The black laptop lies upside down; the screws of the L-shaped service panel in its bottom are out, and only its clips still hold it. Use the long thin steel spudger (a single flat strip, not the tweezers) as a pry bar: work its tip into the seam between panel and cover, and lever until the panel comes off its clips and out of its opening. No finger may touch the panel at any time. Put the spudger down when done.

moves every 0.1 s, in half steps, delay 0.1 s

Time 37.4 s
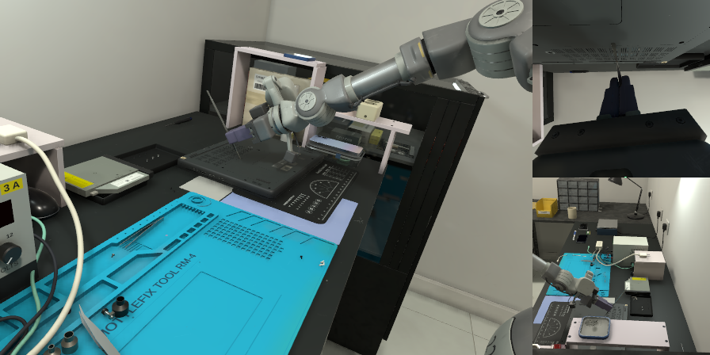C524 R487570460426553540461515409005e591493398

hold
hold
R500498500501500498500
hold
hold
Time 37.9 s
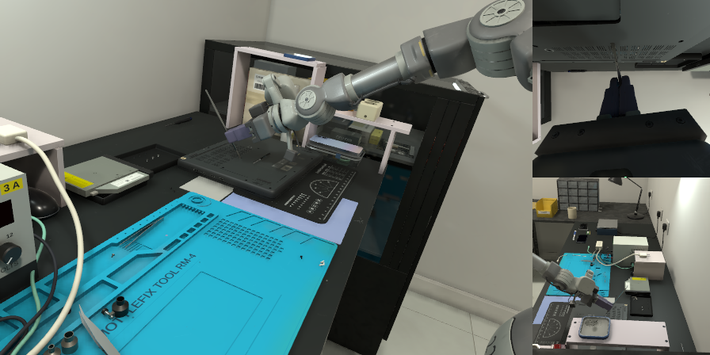C524 R487569459426554540462515409005e591493398

R505500504493506505500
R508502511485512508500
R511502514479516512500
R511502514479516512500
R508502511
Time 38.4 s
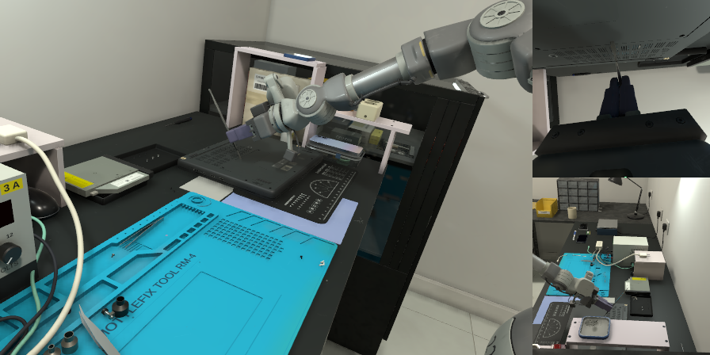C524 R487569460426554540458509410005e592494398

hold
R503500504500500500500
hold
hold
R496500494512494495500
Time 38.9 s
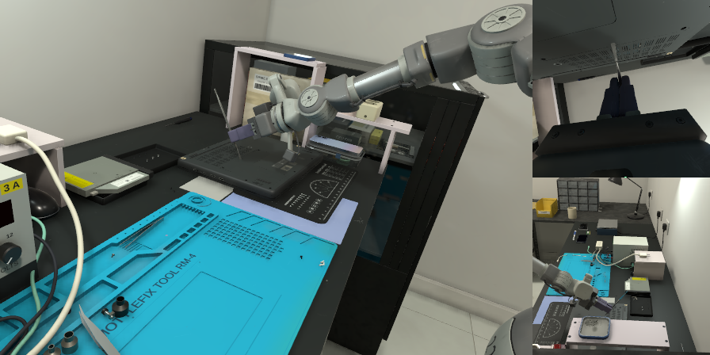C524 R488570462425554539453499412005e594496399

R493502488521488488500
R490504484525484485500
R493502488519486489500
R496500494512490495500
R499498497
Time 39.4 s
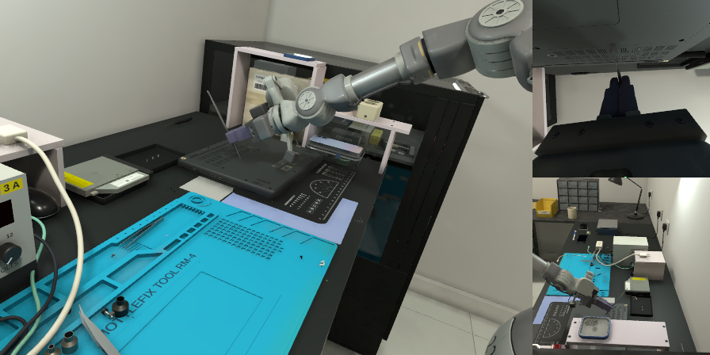C524 R487570459426554540460513409005e591493398

R498496499
R498494499
R498494499503498499500
R500492500503498499500
hold
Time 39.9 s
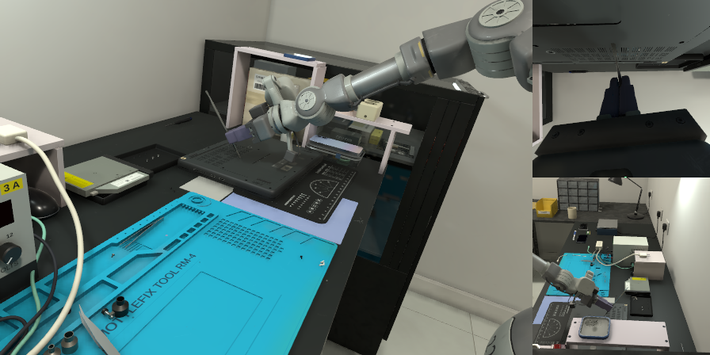C524 R487570459426553540462515409005e591493398

R502498501
hold
hold
R503502504491506505500
R505502509485512508500
R509502513479516512500
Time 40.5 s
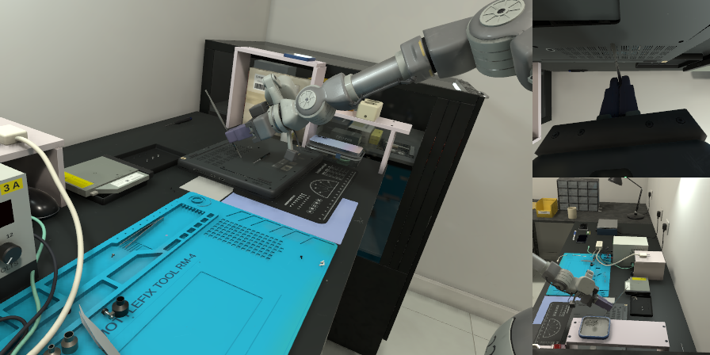C524 R487569459426554540462516409005e592493398

R510502512479516512500
R507502508485510508500
hold
hold
hold
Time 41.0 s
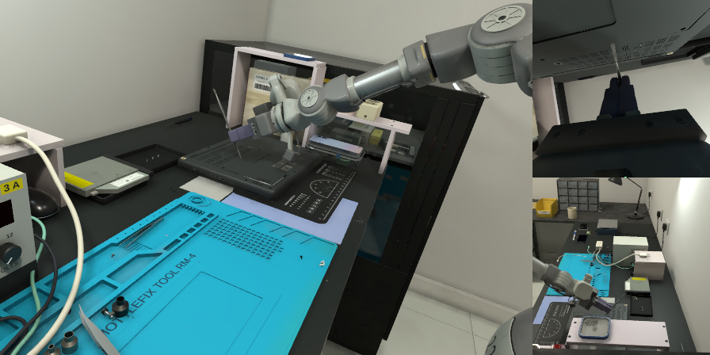C524 R489570462426554540453500412005e594495399

hold
R502500501
R505500498
R509500495
R512500493
R511500492
R504494497
